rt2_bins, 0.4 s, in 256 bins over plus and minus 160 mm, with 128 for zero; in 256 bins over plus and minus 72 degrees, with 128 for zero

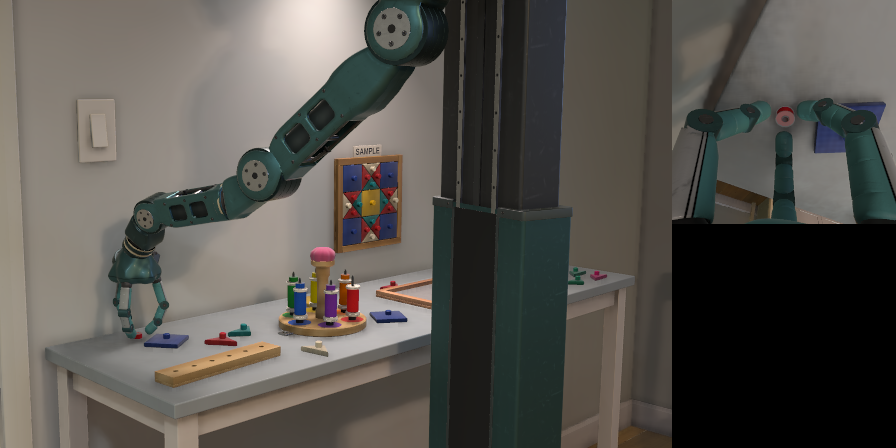R 350 -503 21, 0 1 -100, -29 96 1, 30, tips 0 -23 152, 20 12 152, -20 11 152. Base. Camera 916 1154 481, -52 -84 -15, -85 52 1

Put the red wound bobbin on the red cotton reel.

0 128 128 123 128 128 128 220 128 132 128 125 126 128 131 126 128 128 128 128
